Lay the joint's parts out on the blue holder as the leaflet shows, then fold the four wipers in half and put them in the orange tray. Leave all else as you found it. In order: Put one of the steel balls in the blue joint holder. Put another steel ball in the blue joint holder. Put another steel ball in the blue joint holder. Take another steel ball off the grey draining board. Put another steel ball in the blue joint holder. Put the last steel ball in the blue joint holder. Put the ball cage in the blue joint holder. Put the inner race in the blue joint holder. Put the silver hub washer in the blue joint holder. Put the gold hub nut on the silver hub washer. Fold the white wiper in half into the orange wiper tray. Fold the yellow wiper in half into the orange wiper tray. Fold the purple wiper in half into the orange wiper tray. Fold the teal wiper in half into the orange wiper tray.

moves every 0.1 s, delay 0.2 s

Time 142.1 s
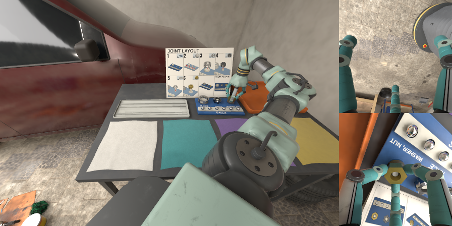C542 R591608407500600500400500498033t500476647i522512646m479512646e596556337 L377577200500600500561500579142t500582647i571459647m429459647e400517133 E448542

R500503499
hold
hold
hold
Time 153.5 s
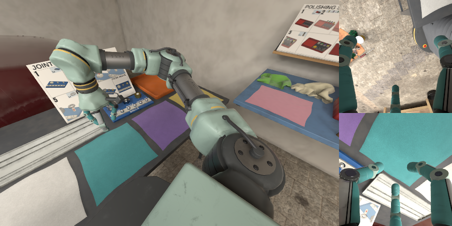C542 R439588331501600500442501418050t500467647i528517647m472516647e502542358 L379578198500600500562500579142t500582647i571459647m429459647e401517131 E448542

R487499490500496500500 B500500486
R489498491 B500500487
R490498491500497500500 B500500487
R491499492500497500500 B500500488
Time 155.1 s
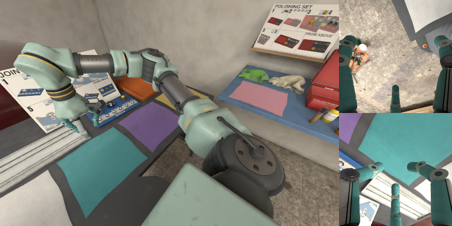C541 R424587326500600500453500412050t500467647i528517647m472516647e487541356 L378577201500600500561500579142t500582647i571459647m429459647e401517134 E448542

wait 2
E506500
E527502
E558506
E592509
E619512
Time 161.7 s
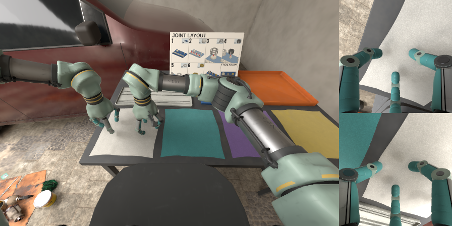C547 R478612335500600500400500501056t500464647i531518647m469518647e547560326 L434611336500600500550500586056t500536646i531482647m469482647e388519294 E500547

R501504499 L501504500500500499500
R501504499500499500500 L501504500
R500503499 L501503499
R500502499 L501503499
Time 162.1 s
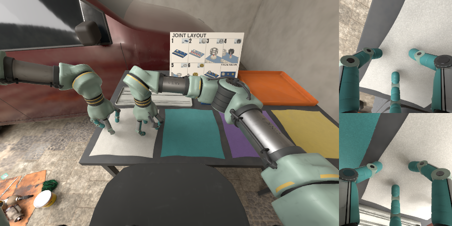C547 R478613335500600500400500501056t500464647i531518647m469518647e547561326 L434613336500600500550500586056t500536646i531482647m469482647e388520295 E500547

hold
R501500499
hold
hold
Rt500506500i495498500m505497500 Lt500496500i496502500m504503500
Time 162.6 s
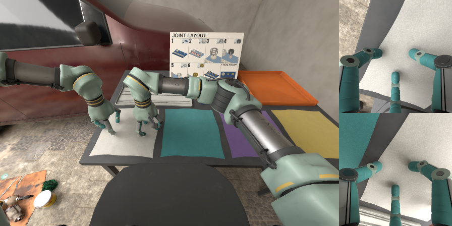C547 R477614335500600500400500500056t500464647i531518647m469518647e547561326 L435614336501600500550500586056t500536646i531482647m469482647e387521295 E500547

R500500499 L502499499
R499500499 Lm504503500
Rt500507500i495497500m505497500 L503500498t500496501i496503500m505502500
R499500499t500507499i496497500m506497499 L503500498i495503500m505502500
R499500499t500507499i496497500 L504500498t500496500i499500500m505502500
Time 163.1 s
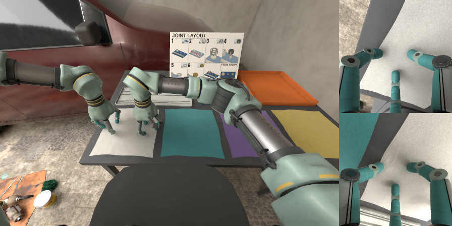C547 R477614335500600500400500500049t500467647i527516647m471516647e547561326 L435614336500600500550500586050t500532646i530483647m472484647e388521296 E500547

Rt500501499i495497500m506497499 Lt500494500m504503500
R499500499i495497500 L504500499t500494500m504503500
R499500499m504498500 Lt500495500i498501500m504503500
R499500499i494498499m504498500 L503500499t500495500i499500500m505503500
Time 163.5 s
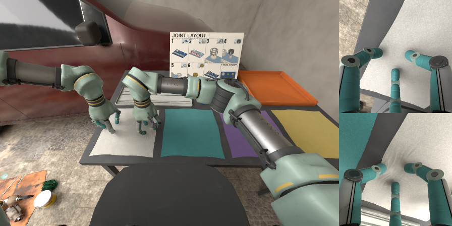C547 R477614335500600500400500500039t500472647i524513647m476514646e546561326 L435614336500600500550500586045t500529647i531482647m477486647e388521296 E500547

R499500500i494498499 L503500499t500495500m505502500
R499500500i494498499m504498500 L503500499t500495500m505502500
Ri495498500m504498500 L503500499t500495500m505503500
R499500500i495498500m504498500 L503500498t500495500i498501500m505503500
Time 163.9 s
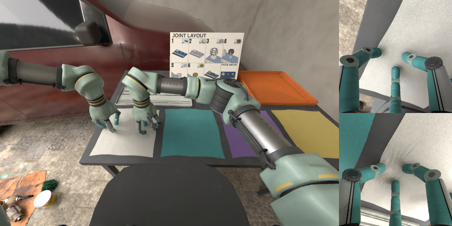C547 R476614335500600500400500500034t500471647i521511647m480511646e546561326 L436614336500600500550500586038t500522647i533481647m482490647e389521296 E500547

R499500500i495498500m504498500 L504500498t500495500m505503500
R499500500i494498499m504498500 Lt500495500i498501500m505503500
R499500500i498501499m504498500 L504500499t500495500i498500499m505503500
Rm504497500 Lt500495500i498500499m505503500
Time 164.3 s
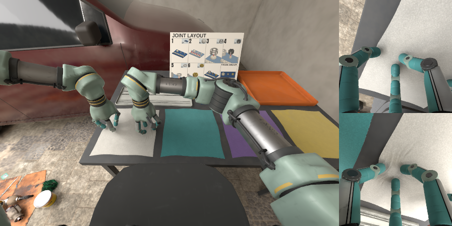C547 R476614335500600500400500500028t500470647i518508647m485509646e545561326 L436614336500600500550500586030t500515647i535481647m488493647e389521297 E500547

R499500500m504497500 L503500499t500495499i498500499m505503499
Rm504497500 L503500499t500494500i499500500m505504500
Rm505497500 Lt500495500m505504499
Rm505497499 L501500500500500500500t500495500m505505499
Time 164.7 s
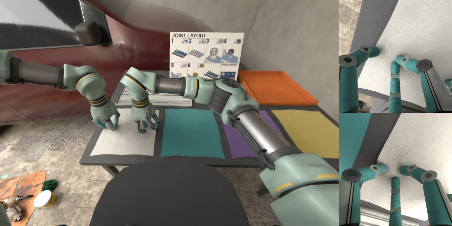C547 R475614335500600500400500500024t500470647i515509646m489507647e545561325 L437614336500600500550500586023t500509647i536480647m493495647e389521297 E500547

Rt500505499i495497498m507497496 L501500500t500493499m500502499
Rt500516495i482490490m519489487 Lt500489493i486508496m514510490
Rt500525489i472484480m527485477 Lt500479486i472516489m526518478
Rt500525488i472484478m527485476 Lt500473479i464520482m535523467
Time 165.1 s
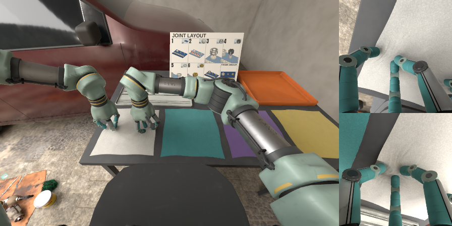C547 R475614335500600500400500500020t500471646i515508646m492504646e544561325 L437614336500600500551500586020t500505648i536480647m495495648e389521297 E500547

R501499499i473486479 Li475514486m534524467
Ri478485482m522491482 L500499499t500475482i488507494m532527468
Rt500516491m516493487 Lt500500502i509493510m499510500
Rt500510495i488488488m501501504 Lm499510500
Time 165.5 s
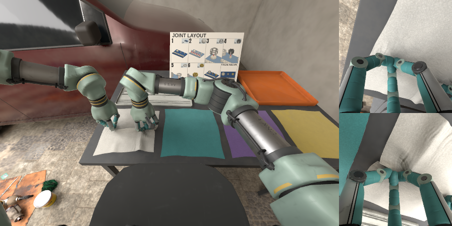C547 R475615335500600500400500500004t500485642i500506640m507494636e544561325 L437614336500600500550500586000t500500644i510496637m501490646e389521297 E500547

Rt500487509i519505515m476516526 Li507493508
Rt500492509i518504517m477516526 Li500498503
Rt500502507i516502514 L501499499i497501501
Rt500479508i504496503 Li496502500
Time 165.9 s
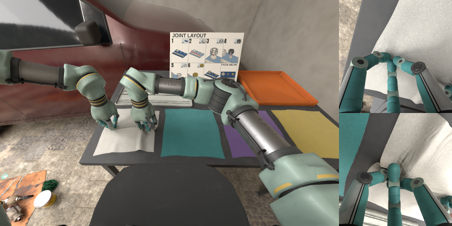C547 R475615335500600500400500500014t500494640i487499633m521485625e544561325 L437614336500600500550500586005t500503648i518490646m500491648e389521297 E500547

Rt500443502i498494500 Li495503500
Rt500456502i484486489m502498498 Li495503499
Rt500502492i473479477m515493486 Li495503500
Rt500531483i467476466m523490475 Li495503500
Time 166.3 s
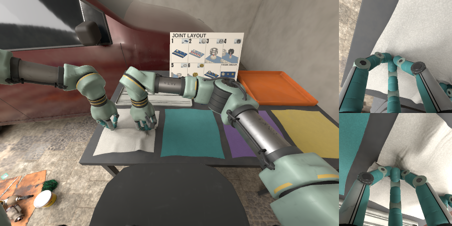C547 R475614335500600500400500500006t500486649i503507648m509494641e544561325 L437614336500600500551500586003t500504648i515491647m499492648e389520297 E500547

Rt500532485i475481472m517495483 Li495503500
Rt500513492i484487481m506503497 Li494503499
Rt500489509i520507515m475522528 Li493503499
Rt500489510 Li492504498
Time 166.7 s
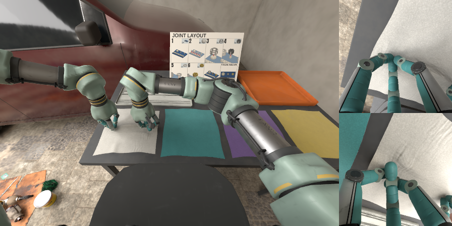C547 R475615335500600500400500500028t500483640i482494634m523479622e544561325 L437614336500600500550500586001t500504648i511494648m498493649e389520297 E500547

Rt500487510 Li492504498
Rt500453504 Li491504498
Rt500448500 Li490504498
Lt500487493i484508490m514513490
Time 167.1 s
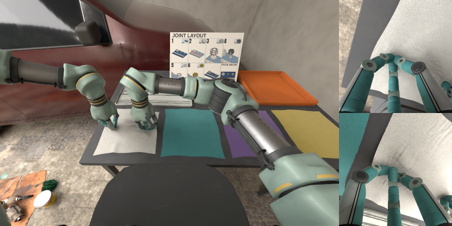C547 R475615335500600500400500500010t500479646i496504646m508490640e544561325 L437614336500600500550500586000t500505649i510495649m497493649e389520297 E500547

Rt500473497 Lt500476485i472515478m526520477
Rt500494498 Lt500468476i463520464m536525463
Rt500505499i501494499 Lt500469477i463519466m534525464
Rt500511500
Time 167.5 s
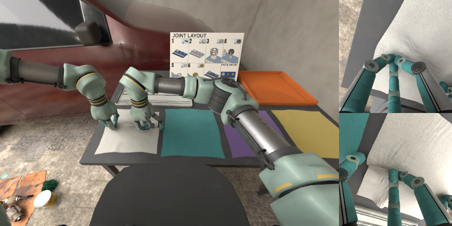C547 R475614335500600500400500500041t500429647i499507647m505493643e544561326 L437614336500600500550500586000t500504648i508497649m498494649e390520297 E500547

Rt500513500 Li463519466
Rt500512500
Rt500509500
Rt500506500
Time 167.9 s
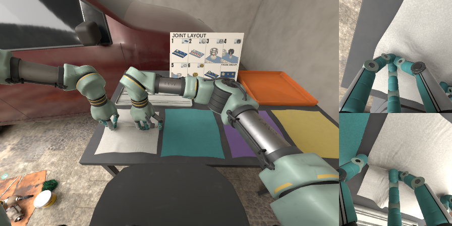C547 R475614335500600500400500500036t500437647i500507647m504493643e544561326 L437614336500600500550500586000t500503647i508498648m500493648e389520297 E500547

Rt500505500 Lm532526465
Rt500505500
Rt500505500
Rt500505500
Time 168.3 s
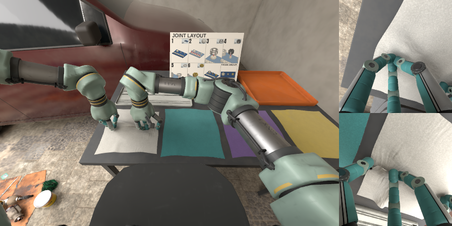C547 R475614335500600500400500500028t500448647i500507647m504493643e544561326 L437614336500600500550500586000t500503647i508498648m500493648e389520297 E500547

Rt500504500
Rt500504500
Rt500504500
Rt500504500
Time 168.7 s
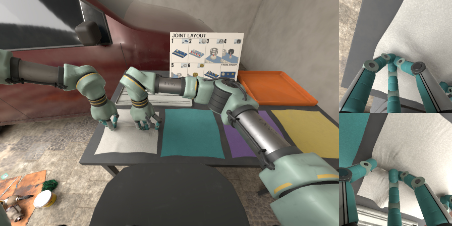C547 R475614335500600500400500500024t500454647i500507647m504493643e544561326 L437614336500600500550500586000t500503647i508498648m500493648e389520297 E500547

Rt500504500
Rt500505500
Rt500505500
Rt500505500
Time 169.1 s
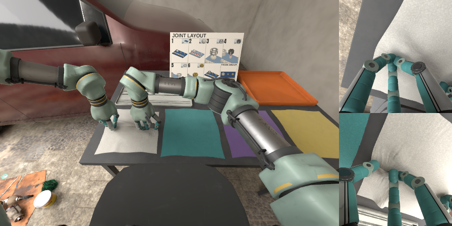C547 R475614335500600500400500500022t500458647i500507647m504493643e544561326 L437614336500600500550500586000t500503647i508498648m500493648e389520297 E500547

Rt500505500
Rt500505500
Rt500506500
Rt500506499
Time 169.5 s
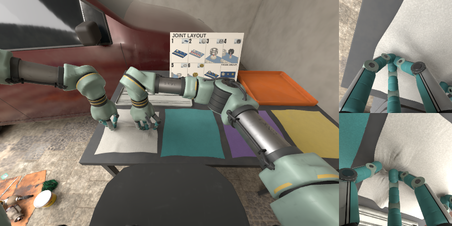C547 R475614335500600500400500500018t500464647i500507647m504493643e544561326 L437614336500600500550500586000t500503647i508498648m500493648e389520297 E500547

Rt500506500
Rt500506500
Rt500505500
Rt500506500
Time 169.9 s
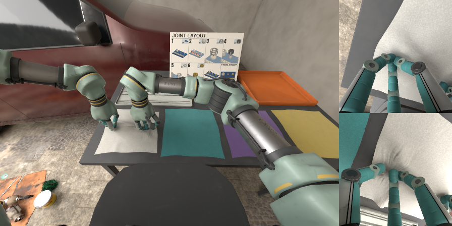C547 R475614335500600500400500500013t500471647i500507647m504493643e544561326 L437614336500600500550500586000t500503647i508498648m500493648e389520297 E500547

Rt500506500
Rt500505500
Rt500506500
Rt500506500
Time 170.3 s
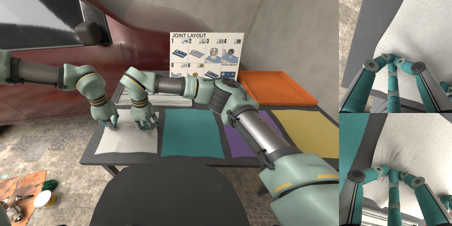C547 R475614335500600500400500500009t500478647i500507647m504493643e544561326 L437614336500600500550500586000t500503647i508498648m500493648e389520297 E500547

Rt500506500
Rt500507499
Rt500507499
Rt500508499
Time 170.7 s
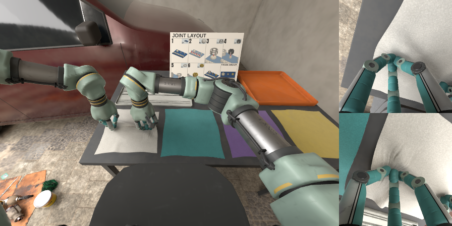C547 R475614335500600500400500500005t500483648i500507648m504494643e544561326 L437614336500600500550500586000t500503647i508498648m500493648e389520297 E500547

Rt500508499
Rt500509498
Rt500511495i492487493m504500498
Rt500521488i480479482m515493487
Rt500530480i470473468m525487475
Rt500530480i469473466m524487474
Rt500522485i477479474m510494489
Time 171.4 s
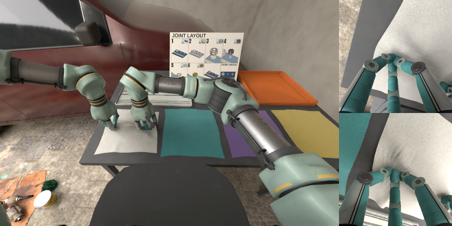C547 R475614335500600500400500500004t500487648i499508647m506495642e544561326 L437614336500600500550500586000t500503647i508498648m500493648e389521297 E500547

Rt500515489i490485486m499502503
Rt500510493i495488492m493507513 L501499500
Rt500511494i496489493
Rm494507510
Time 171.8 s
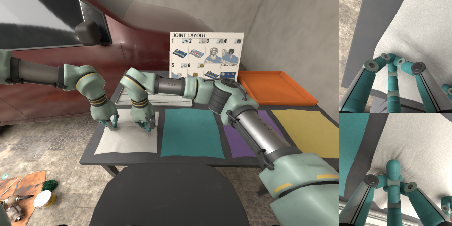C547 R475615335500600500400500500027t500506638i477496630m529480617e544561325 L437614336500600500550500586000t500503647i508498648m500493648e389520297 E500547

Rt500488509i526505515m469522526
hold
hold
Rt500518487i487482485m506499496
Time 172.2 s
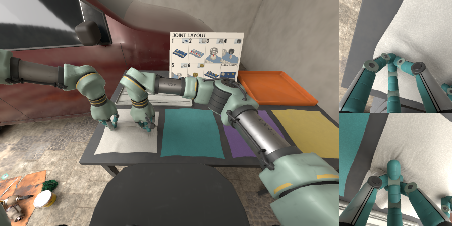C547 R475615335500600500400500500026t500507639i478498632m528481621e544561325 L437614336500600500550500586000t500503647i508498648m500493648e389520297 E500547

Rt500525481i476477473m515493486
Rt500524482m514493487
Rt500518486i486481481m507498495
Rt500513491i493485489m500503504
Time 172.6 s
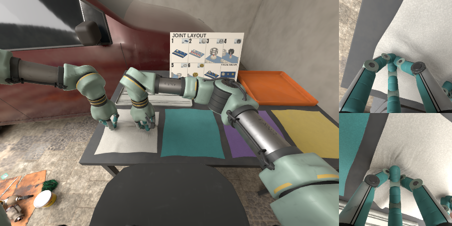C547 R475615335500600500400500500011t500501643i485502638m519487629e544561325 L437614336500600500550500586000t500503647i508498648m500493648e389520297 E500547

Rt500512491
Rt500489507i524503514m471519523
hold
hold
Rt500507496i499489498m495506507
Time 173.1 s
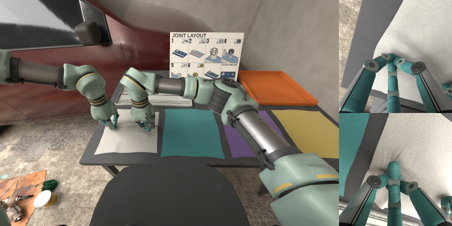C547 R475615335500600500400500500020t500504641i481500635m524483625e544561325 L437614336500600500550500586000t500503647i508498648m500493648e389520297 E500547

Rt500519487i483481483m507497495
Rt500525481i476477473m514492487
Rt500524482m512494488
Rt500517487i488482482m506499495
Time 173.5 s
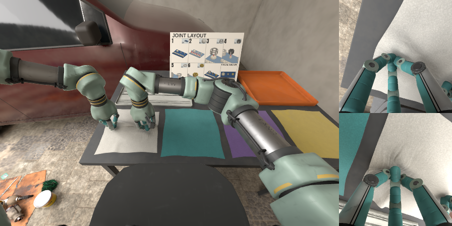C547 R475614335500600500400500500005t500497646i491504643m516490634e544561325 L437614336500600500550500586000t500503647i509499648m500492648e389520297 E500547

Rt500513491i493485488m500503502
hold
Rt500489507i524503514m472519523
hold
Rt500489505i523503512m473519521
Rt500508495i498488497m496505506
